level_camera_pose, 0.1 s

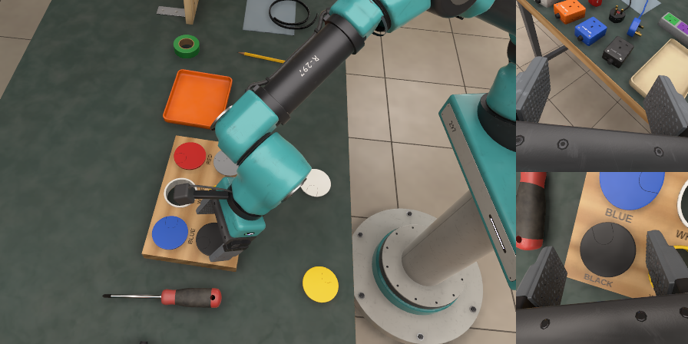R -31 668 267, -47 87 -15, -31 0 95, 80. L 347 543 -71, -78 31 -55, -58 -3 81, 94. Camera 739, 6 86 50, 100 -6 0
R492667317453587485469500595080 L587636232422531445442497581094

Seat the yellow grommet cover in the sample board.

R503662313454587482463500593081
